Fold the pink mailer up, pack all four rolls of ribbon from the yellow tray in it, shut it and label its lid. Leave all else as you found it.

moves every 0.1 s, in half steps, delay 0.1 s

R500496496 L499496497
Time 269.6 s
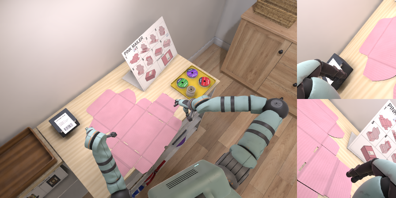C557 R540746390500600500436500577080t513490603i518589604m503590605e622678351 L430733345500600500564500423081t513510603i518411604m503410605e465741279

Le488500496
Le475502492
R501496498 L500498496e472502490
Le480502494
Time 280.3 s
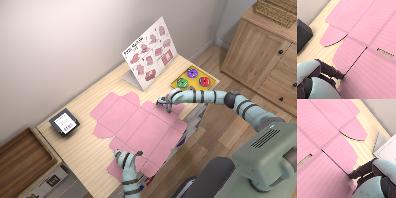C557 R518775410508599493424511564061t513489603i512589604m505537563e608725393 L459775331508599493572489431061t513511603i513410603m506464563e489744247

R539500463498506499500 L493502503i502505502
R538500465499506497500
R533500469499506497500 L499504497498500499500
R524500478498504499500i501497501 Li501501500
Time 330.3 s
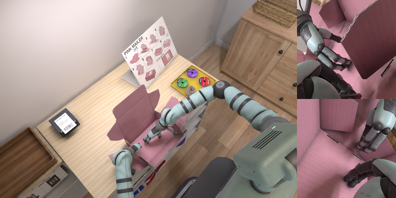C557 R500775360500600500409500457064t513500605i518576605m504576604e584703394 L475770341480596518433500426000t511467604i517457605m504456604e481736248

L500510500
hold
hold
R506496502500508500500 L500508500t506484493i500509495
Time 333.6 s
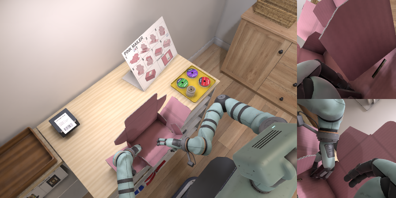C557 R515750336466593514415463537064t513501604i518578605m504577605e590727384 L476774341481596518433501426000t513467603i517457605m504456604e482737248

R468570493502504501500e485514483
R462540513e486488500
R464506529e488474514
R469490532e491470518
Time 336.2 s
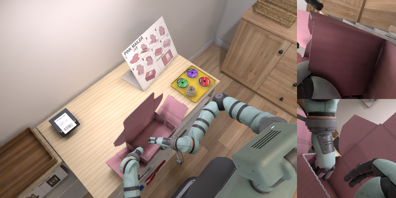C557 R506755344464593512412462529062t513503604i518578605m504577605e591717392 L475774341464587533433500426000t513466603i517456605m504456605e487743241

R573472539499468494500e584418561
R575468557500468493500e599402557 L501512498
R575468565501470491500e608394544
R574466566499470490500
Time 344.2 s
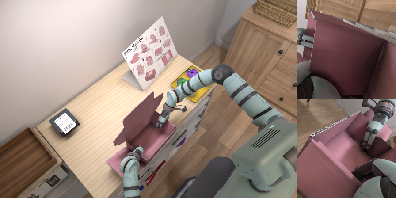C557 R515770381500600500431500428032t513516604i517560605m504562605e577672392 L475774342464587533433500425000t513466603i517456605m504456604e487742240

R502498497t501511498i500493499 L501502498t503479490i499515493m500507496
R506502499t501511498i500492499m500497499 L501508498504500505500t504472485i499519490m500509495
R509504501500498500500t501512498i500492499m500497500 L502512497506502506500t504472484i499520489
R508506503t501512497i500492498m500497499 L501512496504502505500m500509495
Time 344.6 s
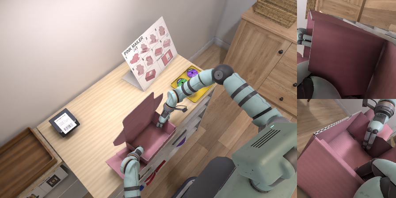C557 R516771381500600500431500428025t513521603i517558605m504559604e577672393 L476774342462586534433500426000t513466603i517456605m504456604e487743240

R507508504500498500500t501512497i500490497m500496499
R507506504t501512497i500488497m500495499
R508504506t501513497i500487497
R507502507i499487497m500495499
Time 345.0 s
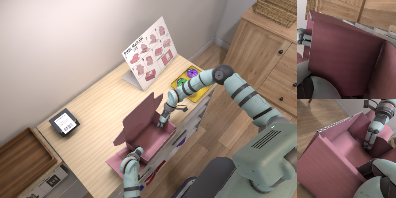C557 R516771382500600500432500427022t513523603i518558605m504559604e578673393 L475774341463587534433500426000t513466603i517456605m504456604e487742240

R507502507t502513497i499485496m500494499
R508502506t502513496i499484495m500493498
R508502506t502514496i500483495m500492498
R507500507
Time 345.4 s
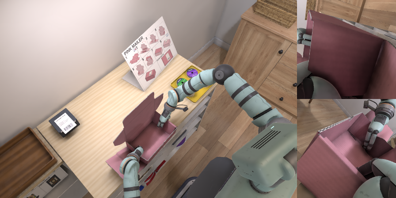C557 R517771382500600500432499427022t513525603i517559605m504559605e578673394 L475774341463587534433500426000t513466603i517456605m504456604e487742240

Rt501516495i500482494m500491497
hold
Rt501517494i499480494
Rt501518494m500491497
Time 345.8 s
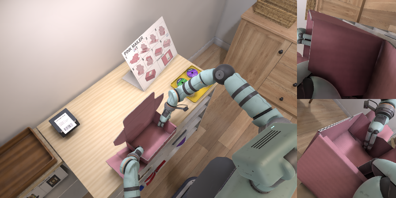C557 R517771382500600500432500427017t513526603i518556605m504557604e579673394 L475774341463587534433500426000t513466603i517456605m504456604e487742240

Rt502520492i499480493m500491497
Rt502521492i499481493m500491498
Rt502521491i499482493m500492498
Rt502520491i499485494
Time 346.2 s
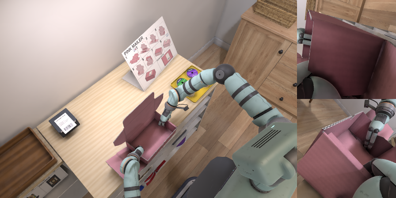C557 R518771383500600500432500427004t513532602i517548603m504549602e579673394 L476774341463587534433500426000t513466603i517456605m504456604e487742240

Rt503522490i500483493m500495499
Rt504523489i500482492m500494498
Rt505524489i502481492m500493498
Rt505525487m500492497
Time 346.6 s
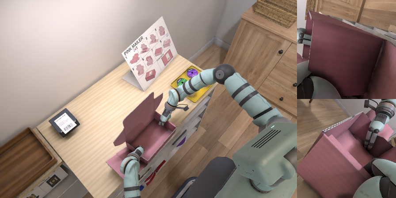C557 R517771383500600500432500427004t513531603i518547604m503548603e579673394 L476774341463587534433500426000t513466603i517456605m504456604e487742240

hold
R501498498
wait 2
R499504497t502521491i498485493m501494497
R499510497t502517494i498487495m501495498
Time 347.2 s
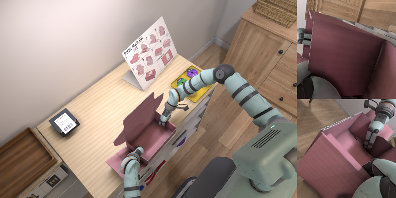C557 R517771383500600500432500427003t513531603i519546605m503548603e579673394 L476774341463587533433500426000t513466603i517456605m504456604e487742240

R501516498t501514495i497489495m501496498
R501524498t501513496i497491496m500497499
R501528498t501512496i499492497m500498499 L500512500
R500524500t502511497i500493498
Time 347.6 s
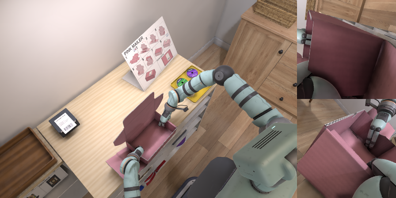C557 R517774383500600500432500427004t513529604i518546604m504547603e578676394 L476774341463587533433500426000t513466603i517456605m504456604e487742240

R502520501t501512495i499493497m500500501
R503524499t501512496i499493497
hold
hold
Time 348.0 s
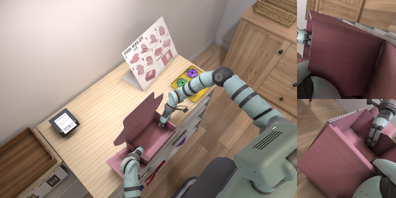C557 R517775383500600500432500427005t513529603i517545604m504548604e578676393 L476774341463587533433500426000t513466603i517456605m504456604e487742241

Rt501511497i500494498
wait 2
R502516501t501506498i500497499 L500508500t502485494i500510496m500505498
R502514501t500500499i499500500 L500504500t499500500i500501500m500501500
R503512499t500499500i500501500m500501500 Lt500501500i500499500m500499500
Rt500499500i500502500m500502500 L501500498t500501500i499498500m500498500
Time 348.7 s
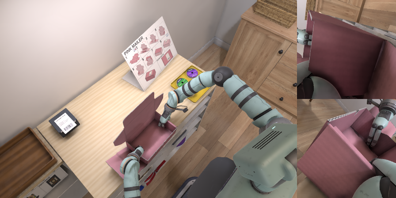C557 R517775383500600501432500427007t513527604i517547605m504548604e578676393 L475774341463586534433500426000t513468604i517455605m503456605e487742240

Rt500498500i500502500m500503500 L503478495501498498500t500501499m500497499
Rt500498500i500503500m500504500 L507450490497498491500t500502500i500497500m500497500
Rt500495500i500507500m500506500 L509420487492498483500t500509500i500491500m500491500
Ri500507501m500506501 L511404483491498477500t500514501i501485500m500486501
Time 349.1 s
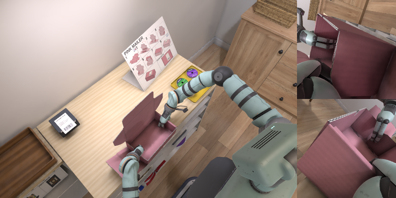C557 R517775383500600500432500427014t513525604i518550604m504552604e578676394 L477764339469590530434502425007t513471604i517452605m503451604e482738239

Rt500498501i500506501 L507398478491498474500t500518501i501481500m500483501
L496404471490500472500t499520501i501480500m500482501e457442495
Ri500502500 L471430454491500470500t499519500i500482500m500482500e471452476
L444456436495498472500t500513500i500488500m500487500e481462453
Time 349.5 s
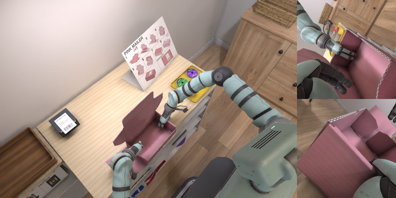C557 R517775383500600500432500427021t512522605i518556605m504556605e578676394 L476745331487596524436511424050t513492605i518429605m503430606e473726236

L431472427496498473500e490468447
L428482425496498473500m500497500e493472452
L428484425498498474500
L428490425498498477500
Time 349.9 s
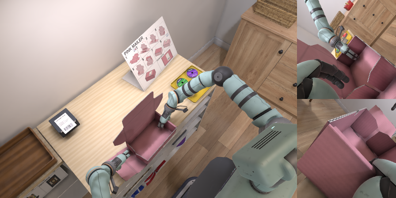C557 R517775383500600500432500427021t513522605i518556605m504556605e578676394 L461740315506597522441522423064t513499605i518423605m503423605e472719225

L431506427499498483500
L436528430502498487500
L452556446503500492500
L469574467
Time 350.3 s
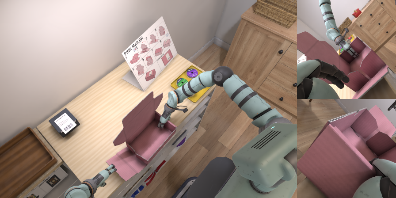C557 R517775382500600500432500427021t513522605i518556605m504556605e578676394 L447747300516596524444529423064t513499605i518423605m503423605e473719220

L489574488500500500500
L503560502500500500500
L511534512505500496500
L517512521514498490500
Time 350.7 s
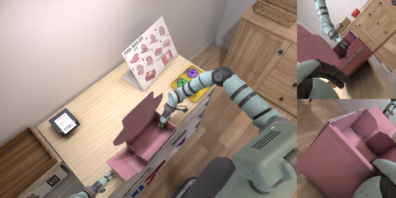C557 R517775383500600500432500427021t513522605i518556605m504556605e578676394 L447760299518595526444532424064t513499605i518423605m503423605e476725222

L524502528523498484500
L530500534527500482500
L537494542528500480500
L544486549527500482500
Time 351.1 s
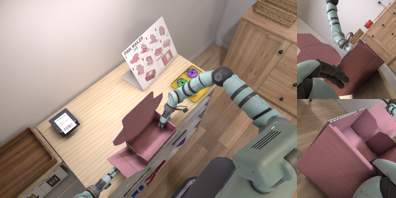C557 R517775382500600500432500427021t513522605i518556605m504556605e578676394 L453760307531584544451554432064t513499605i518423605m503423605e480732226

L545482552523500484500
L545480552519500486500
L546480553518500488500
L546480553514500490500
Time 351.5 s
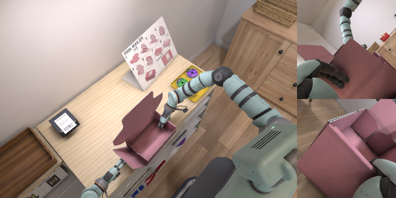C557 R517775383500600500432500427021t513522605i518556605m504556605e578676394 L464756319539573556457569441064t513499605i518423605m503423605e484739231

L545482552509500494500
L543488548505500496500
L539494546504500498500
L539500543
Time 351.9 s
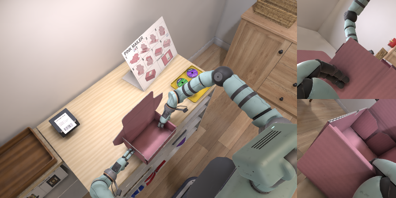C557 R517775383500600500432500427021t513522605i518556605m504556605e578676394 L473753330542568560460573445064t513499605i518423605m503423605e488743236

Ri500501501 L535512541i500499500
L532522538497500501500
L528520533490500508500
L523516527480500515500i500498500
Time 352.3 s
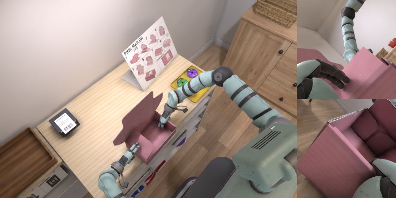C557 R517775382500600500432500427021t513522605i518555606m504556605e578676394 L479757338541571558458571443064t513499605i518423605m503423605e490745241

Ri501502500 L514508522473498518500m500499500
L510502517472500520500i501500500
Ri501502500 L509500516471500522500i500501500
L509502516468500522500
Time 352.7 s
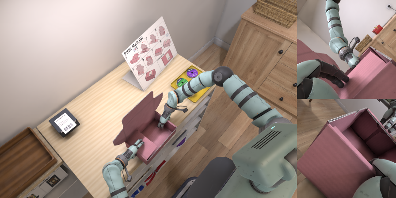C557 R517775382500600500432500427021t513522605i518556605m504556605e578676394 L482759341529586542449551430065t513499605i518422605m503422605e484740243

Ri500503501 L507504512468500522500
L506506509471500522500m500501500
L506508509471500522500
L507510507471500522500
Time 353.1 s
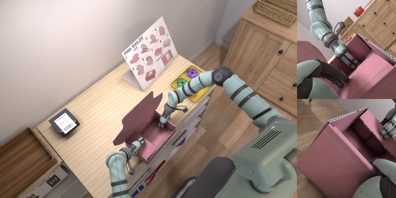C557 R517775383500600500432500427021t513522605i518556605m504556605e578676394 L482761343513597520443524421065t513499605i518422605m503422605e478733247

L506512506471500522500
L506512506472500520500
Ri500503500 L504516505481500514500m500501501
L501520503491500506500
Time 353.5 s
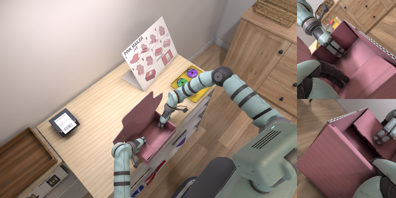C557 R517775383500600500432500427021t513522605i518556605m504556605e578676393 L483764343500600502441501419065t513499605i518422605m503422605e475728253

L502514501
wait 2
Lt500499500
L502500501t499500500i500502500m501500500
L499502497i500505500
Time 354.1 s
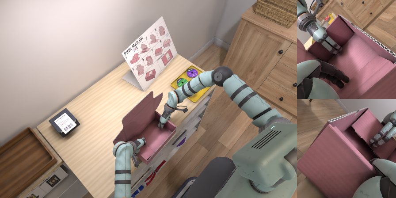C557 R517775383500600500432500427021t513522605i518557605m504556605e578676393 L482766343499600501441500419065t513500605i518423605m503422606e475728254

Ri500502501 L497504493t500501500
L494506494t500494500i500503500m500502499
L494508494500502500500t501492501i500503501
L494508494500504500500i500504501m499503500
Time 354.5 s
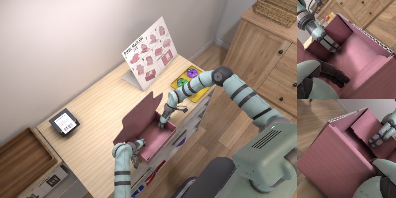C557 R517775383500600500432500427021t513522605i518557605m504556605e578676393 L481768342499600501441500419060t513496605i518424605m504423605e476729252

L494510494t500494500i500505500m500503500
L497510493500502500500
L497510493500504500500m500502500
L496510495t500497500i500505500m500504500
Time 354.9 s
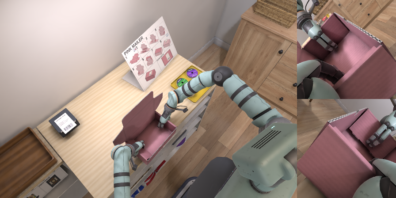C557 R517775382500600500432500427021t513522605i518557605m504556605e578676393 L480770340499600501439501421052t513490605i518427605m504425605e476729252

L496508495499502502500t500496500i500506500m500505500
L496508495499504502500i500506500
L496506495t500496499i500506500m500504500
L496502495t500496499i500506500m500504500
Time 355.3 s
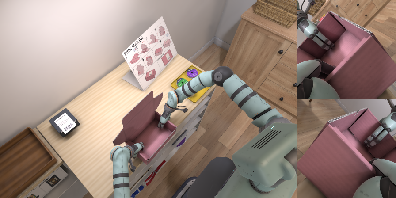C557 R517775382500600500432500427021t513522605i518557605m504556605e578676393 L479772339499600501437500422043t513486605i517432605m504430605e476730251

L496498495t500495499i500506500m500505500
L498496496t500494499i500507499m500505499
L498496496t500494499i500508499m500505499
L498496496t500494499i500510499m500506499
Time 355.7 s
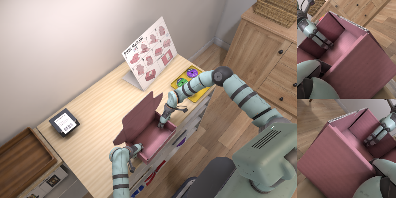C557 R517775383500600500432500427021t513522605i518557605m504556605e578676393 L479772338499600501437500422034t513480604i517434605m504433605e476730250

L498494496t500494499i500510499m500506500
Lt500494499i500511499m500507500
L497496498t501494499i500512498m500507499
Lt501494499i500512498
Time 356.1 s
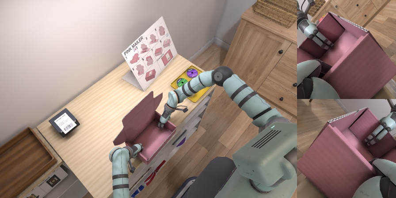C557 R517775383500600500432500427021t513522605i518557605m504556605e578676393 L479772338499600501437500422026t513474603i518436606m504435606e476730250

Li500512498
Lt500494498i500513497m500507498
Lt500494498i499514497
Lt500493498m500508498
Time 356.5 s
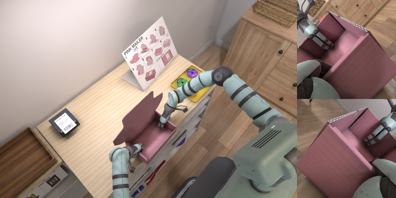C557 R517775383500600500432500427021t513522605i518557605m504556605e578676393 L479772338499600501437500422024t513473602i518437605m504436605e476729250

Ri500501500 Lt501492498i499515497
Lt501491497m500508498
Lt501490497i500516496m500508498
Lt501486495i500519495m500511497
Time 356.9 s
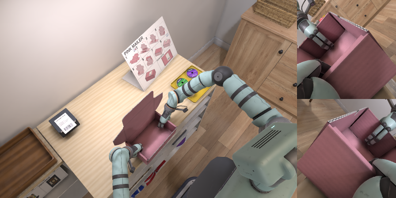C557 R517775383500600500432500427021t513522605i518557605m504556605e578676393 L479772338499600501437500422021t513472602i517439605m504438605e476729250

L497496498t501485495
Ri500500501 Lt502485494i499518495m500510498
Lt502484493i499517495m500509498
Lt502483493i499516495
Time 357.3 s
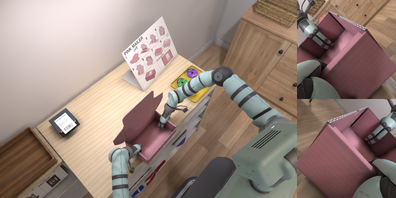C557 R517775382500600500432500427021t513522605i518556605m504556605e578676394 L478772338499600501437500422010t514468601i517447604m504445604e476729250

Lt502482492i500515495m500507499
Lt502481492i500514495
L503496502t502480490i500514495m500505499
Ri500502500 Lt502478489i500516494m500506498
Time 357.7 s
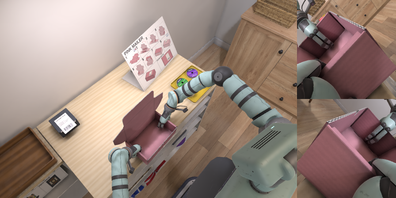C557 R517775382500600499432499427021t513522605i518556605m504556605e578676394 L478772337499600501437500422005t514466602i517450604m503448604e476729250

L503498502t502480490i499515494m500507498
L503504502t501484493i499512496m500505499
Ri500502501 L505510503t501487495i498510497m500503500
Ri500503501 L505514503t501489496i500508498
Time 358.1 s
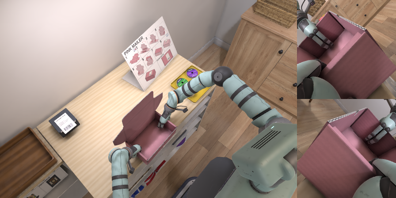C557 R517775382500600500432500427021t513522605i518556605m504556605e578676394 L478772338499600501437500422005t513467602i517451605m503449604e476730250

L503520502t500490497i500507498m501501500
L503524502t500490497i500506498
R503512502 L502524501t501490496i500505498
Ri500504501 L502526501t502490497i500506498m500503499
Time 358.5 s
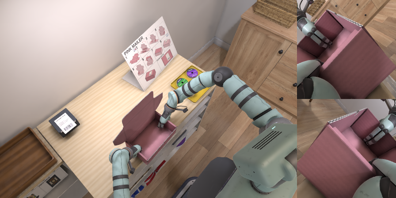C557 R517775382500600500432500427021t513522605i517556605m504556605e577677393 L478774338499600502437500422006t512469603i517452604m504450605e477731250

L502528501t502491497
Lm500502499
hold
hold
R505504503t500505500i501498501m500497501 L501512498t501488496i499506498
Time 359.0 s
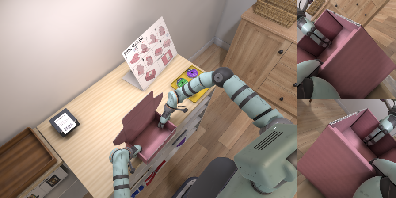C557 R517775382500600500432500427021t513522605i517556605m504556605e577677393 L478774338499600502437500422006t513470603i518453604m504451604e477731251

R506496506t500506499i501496500m500496500 L501502498t502486495i499507497m500502499
R505496503t500506500i500494500m500495500 L500502500498500499500t502484494i499509496m500504498
Rt500505500i500492499m500494500 L503502499
Rt500499500i500494500m500495500
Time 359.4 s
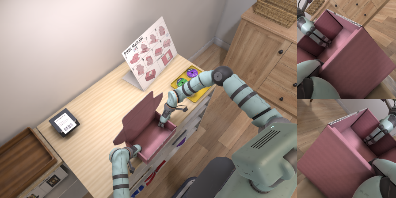C557 R517774383501600500432501427012t512527605i518552606m504552605e578675394 L478774338499600501437500422005t513469603i517453604m504451604e476730251

R502498501i500494500m500495500 L501502498
R496498507i500494500m500495500 L493502507500502500500
R488498514499502502500t501505499i500497499m500499499 L483502518
R480500523499504502500t501513497i499494497m500497498 L473502525500504500500
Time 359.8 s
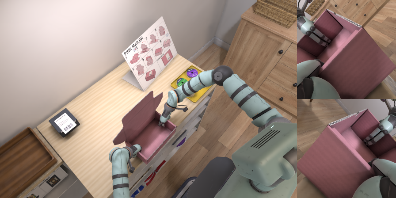C557 R516774384500600500432500427008t512526605i518546606m504547606e577676393 L477774340499600501436500423005t512469603i517452604m504451604e476730253

R474500528500506500500t502519494i499490495m500496497e492528497 L466502530500504500500
R472498527500506500500t502519493i499488494m500494497e491530496 L462502535500504500500
R473498525t502519493i499487494e487526491 L463502533500506500500
R477498523501504503500 L471502529
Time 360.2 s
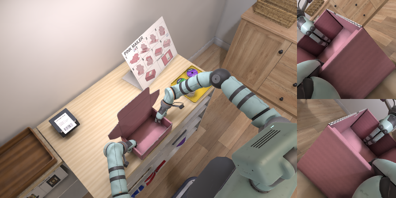C557 R511774390501600500429500430004t513529604i518546605m503547605e575681392 L469774347499600500434500425005t512469603i517452604m504451604e477726264

R484498516 L478502522500502500500
R492498509i499488495 L489502509
L497502501
hold
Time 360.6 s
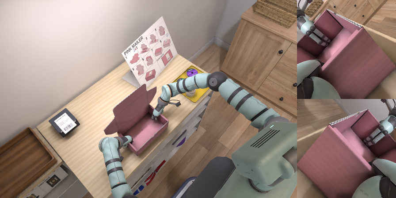C557 R507774393500600500428500431004t513529604i518546605m503547605e574683391 L466774351499600500432500426005t512469603i517452604m504451604e477724269

hold
Rt501510497i499494498m500497499 L499500497t501492497i500505498m500502499
R501496498t499500500i499500500m500499500 Lt500499500i500500501m500501500
Rt500499500i500501500m500501500 L498498499t500501500i500499500m500499500
R501496498t500498500i500502500m500502500 Lt500502500i500499500m500498500
Rt500498500i500502500m500503500 Lt500502500i500498500m500497500
